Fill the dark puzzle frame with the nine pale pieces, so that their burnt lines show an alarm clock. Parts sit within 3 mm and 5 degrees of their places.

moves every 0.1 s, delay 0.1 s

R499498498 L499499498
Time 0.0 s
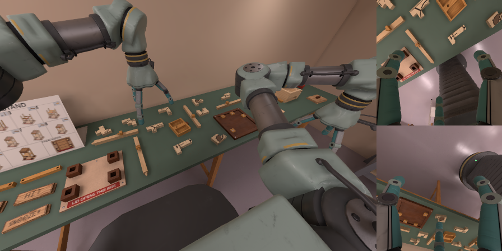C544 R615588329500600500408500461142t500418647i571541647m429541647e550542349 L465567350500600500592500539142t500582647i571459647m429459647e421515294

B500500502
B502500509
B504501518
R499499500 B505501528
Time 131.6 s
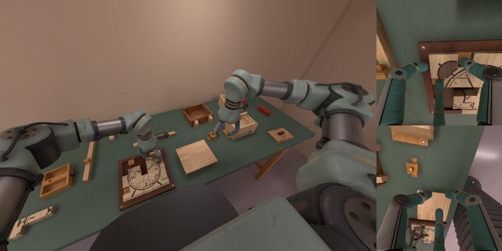C544 R543607354500600500502500400039t500475646i520511647m470517647e608549327 L453640346500600502577501437059t500555646i529483647m479487647e407559296

L483458488500493500500
L466460477500481500500
L450470466500469500500
L438484458500460500500
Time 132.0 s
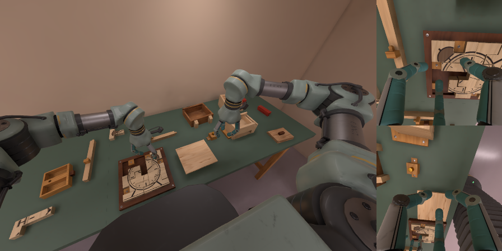C544 R543607354500600500502500400039t500475646i520511647m470517647e608549327 L447629342500600502584501446059t500555646i529483647m479487647e401551293

L433492454500455500500
L431497453500454500500
L432498453500454499500
L432499453500454499500
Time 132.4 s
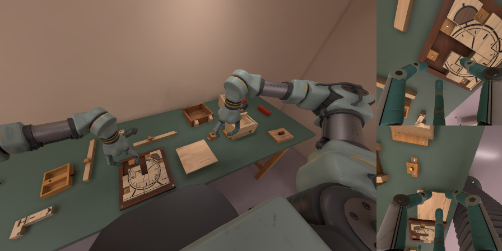C544 R543607354500600500502500400039t500475646i520511647m470517647e608549327 L426626328499600502600501491059t500555646i529483647m479487647e383549278

L432499453500454499500
L431499453500454500500
L431499453499454500500
L431499453499454500500
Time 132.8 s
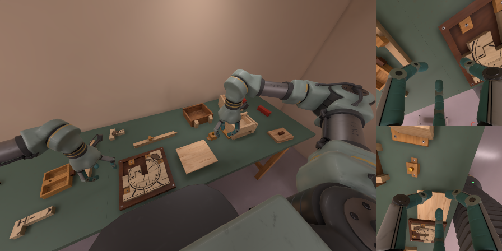C544 R543607354500600500502500400039t500475646i520511647m470517647e608549327 L404626313499600502591500541059t500555646i529483647m479487647e368550258

L431499453499453500500
L432499453500454500500
L432499454500454500500
L432499454500454500500
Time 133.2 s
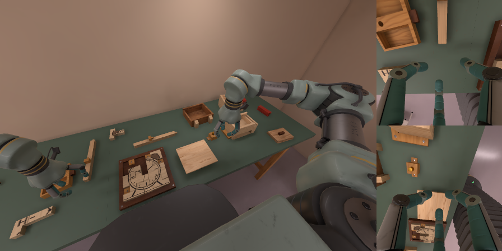C544 R543607354500600500502500400039t500475646i520511647m470517647e608549327 L382626299499600501559500581059t500555646i529483647m479487647e360552236

L431499453500454499500
L432501453500454499500
L433504454500455499500
L440513459499460500500
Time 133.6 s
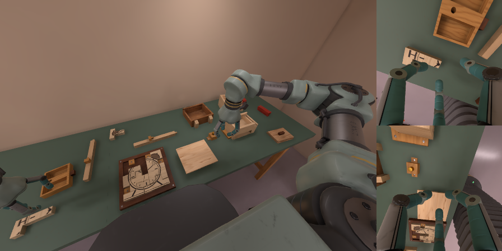C544 R543607355500600500502500400039t500475646i520511647m470517647e608549328 L360626284500600501511499599059t500555646i529483647m479487647e358553217

L450522466499467500500
L468526477500478500500
L483524488
L494516495
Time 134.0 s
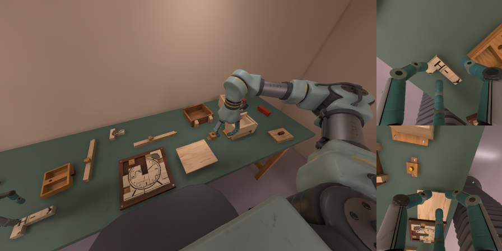C544 R543607355500600500502500400039t500475646i520511647m470517647e608549328 L345633274501600500476500597059t500555646i529483647m479487647e358555208

L499508498500499501500
hold
hold
hold
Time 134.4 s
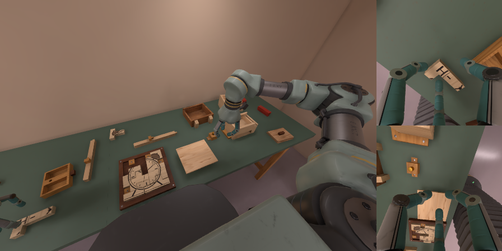C544 R543607355500600500502500400039t500475646i520511647m470517647e608549328 L343636274500600500474500596059t500555646i529483647m479487647e358556207

hold
hold
L501498500
L502498500
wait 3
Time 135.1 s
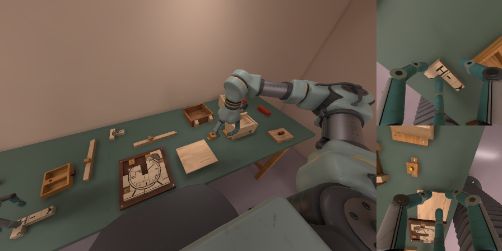C544 R543607355500600500502500400039t500475646i520511647m470517647e608549328 L344636274500600500474500597059t500555646i529483647m479487647e358556207

Lt500489500i494504500m494497500
Lt500486501
Lt500487501m494497500
Lt500488500m493496500
Lt500488500m494496500
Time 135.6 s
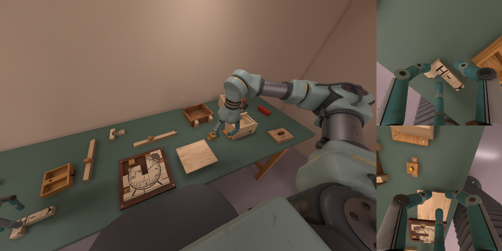C544 R543607355500600500502500400039t500475646i520511647m470517647e608549328 L344636274500600500474500597050t500541647i524486647m473484647e358556208

Lt500489499
hold
hold
hold
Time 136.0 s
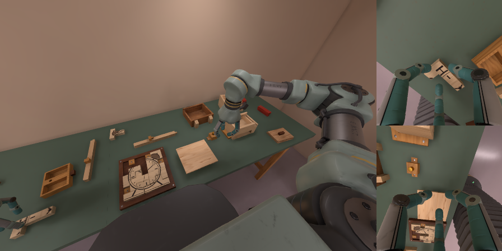C544 R543607355500600500502500400039t500475646i520511647m470517647e608549328 L344636274500600500474500597046t500529646i523487647m468481647e358556208

L501502499
L501506498
L501513498
L501518498
L501518498
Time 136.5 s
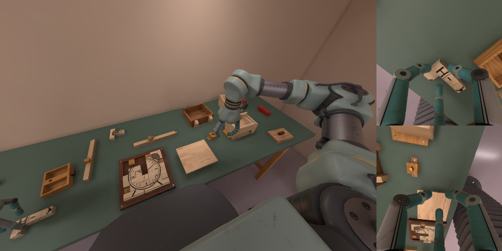C544 R543607355500600500502500400039t500475646i520511647m470517647e608549328 L344639273500600500474500597046t500529646i523487647m468481647e358557208

L501514499
L501508499
hold
hold
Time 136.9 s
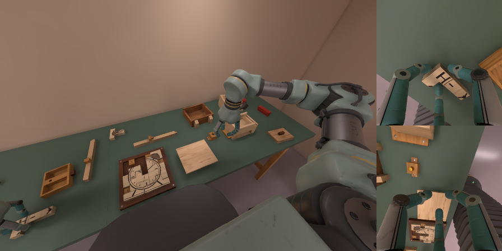C544 R543607355500600500502500400039t500475646i520511647m470517647e608549328 L344644273500600500474500597046t500529646i523487647m468481647e358559209

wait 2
Lt500492500i495503501m507504500
hold
Lt500492500i495503501m507504500
Li493504499m505503500
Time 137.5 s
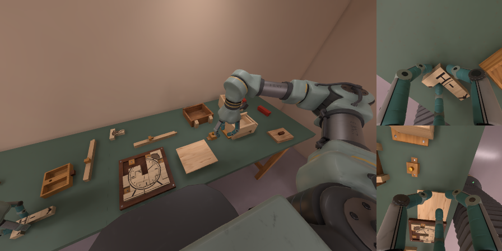C544 R543607355500600500502500400039t500475646i520511647m470517647e608549328 L344644273500600500474500597037t500523647i521488648m472483647e358559209

Lt500497500m504503500
Lt500496500i493504498m506504499
Lt500495499i492505497m508506498
Lt500494499i491505497m509506497
Lt500493498i490505496m510506497
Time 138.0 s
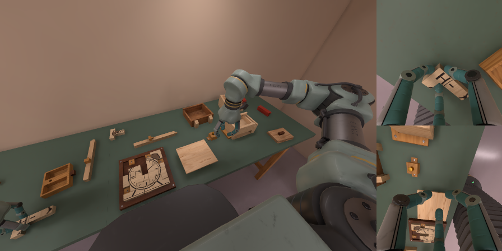C544 R543607355500600500502500400039t500475646i520511647m470517647e608549328 L344644273500600500474500597029t500520648i517491648m475486647e358559209

Lt500492497i489505495m510506496
Lt500492495
hold
hold
hold
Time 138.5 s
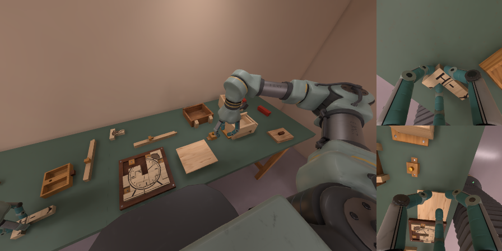C544 R543607355500600500502500400039t500475646i520511647m470517647e608549328 L344644273500600500474500597028t500519647i516491648m475486647e358559209

L501492500
L501484500
L503467501500501500500
L508454503500504500500
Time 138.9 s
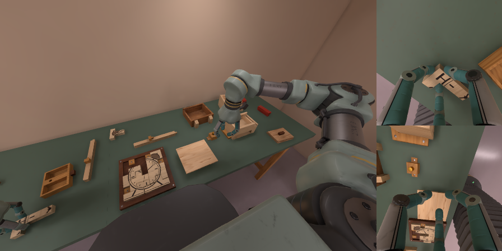C544 R543607355500600500502500400039t500475646i520511647m470517647e608549328 L344643273500600500474500597028t500519646i516491648m475486647e358558208

L523449510500513500500
L540453518500523500500
L556467527500531500500
L565481531500534500500e498493533
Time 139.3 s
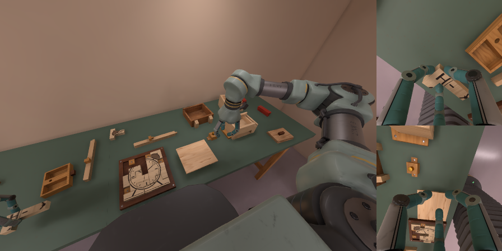C544 R543607355500600500502500400039t500475646i520511647m470517647e608549328 L350628276500600500485500599028t500519646i516490648m475486647e358554207

L566491531500533500500
L561496528500530500500
L548498522500524500500
L534499515500517499500
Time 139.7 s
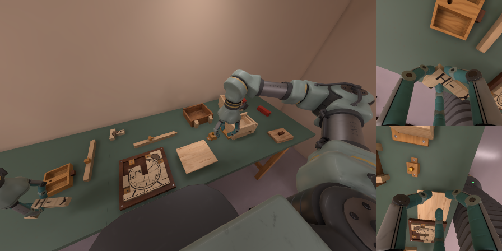C544 R543607355500600500502500400039t500475646i520511647m470517647e608549328 L369624286500600500521500598028t500519646i516490648m475486647e358553217

L519499508
L509499503500504499500
hold
hold
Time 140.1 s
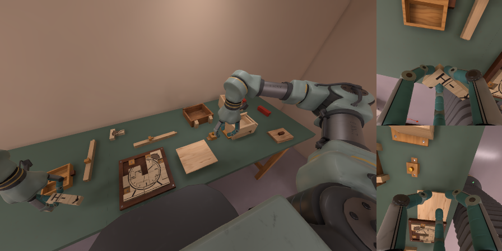C544 R543607355500600500502500400039t500475646i520511647m470517647e608549328 L378624290500600500535500594028t500519646i516490648m475486647e358553223

hold
hold
B499502495
B497505487
B495509477
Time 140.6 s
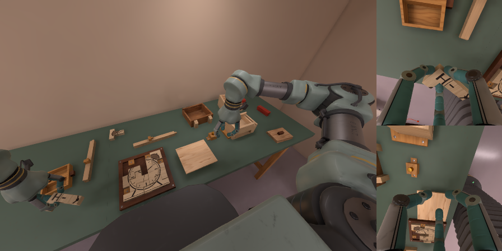C544 R543607354500600500502500400039t500475646i520511647m470517647e608549328 L378624290500600500536500593028t500519646i516490648m475486647e358553223

B493512468
B491516459
B490519450
B489522442
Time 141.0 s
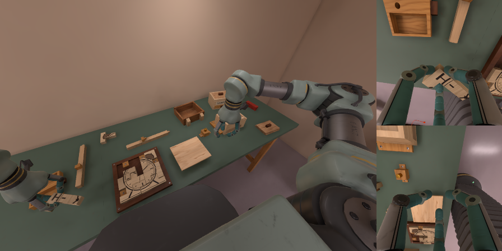C544 R543607354500600500502500400039t500475646i520511647m470517647e607549330 L378624290500600500536500593028t500519646i516490648m475486647e358553221

B488525436
B486527430
B485529425
B485530421
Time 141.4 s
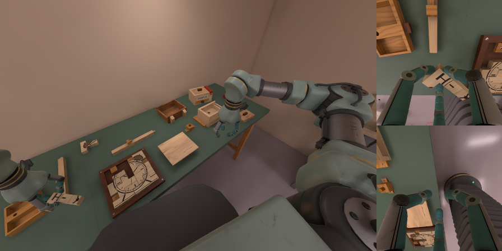C544 R543607354500600500502500400039t500475646i520511647m470517647e606549332 L378624290500600500536500593028t500519646i516490648m475486647e359553221

B485531419
B484532417
B484533416
B484532417
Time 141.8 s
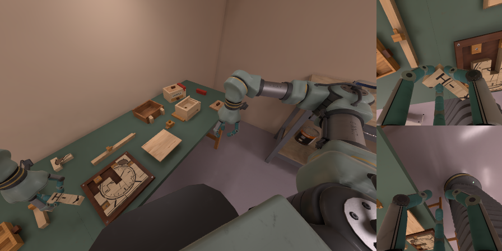C544 R543607355500600500502500400039t500475646i520511647m470517647e606549332 L378624290500600500536500593028t500519646i516490648m475486647e359553221

B485531419
B485530422
B486529426
B486526431
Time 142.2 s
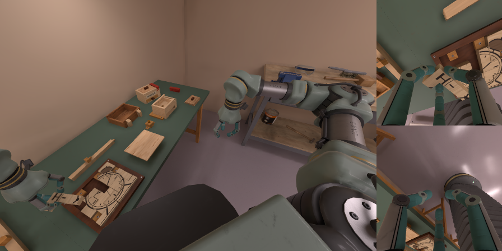C544 R543607355500600500502500400039t500475646i520511647m470517647e606549332 L378624290500600500536500593028t500519646i516490648m475486647e359553221

B488524437
L501498499 B489521444
B490518452
B492515461
